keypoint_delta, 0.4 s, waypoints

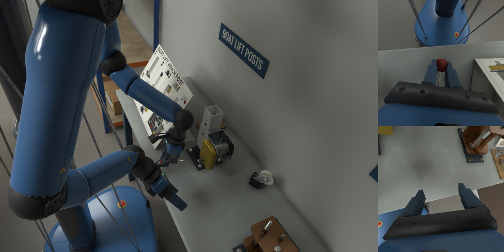R 42 799 489, 66 74 -13, 32 -43 -84, 83. L -11 841 680, -24 97 -4, -19 0 98, 23. Base. Camera 883, 7 69 73, 99 -10 0

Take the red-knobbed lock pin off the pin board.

R500500500 L500511500505501478497501522 B500500500
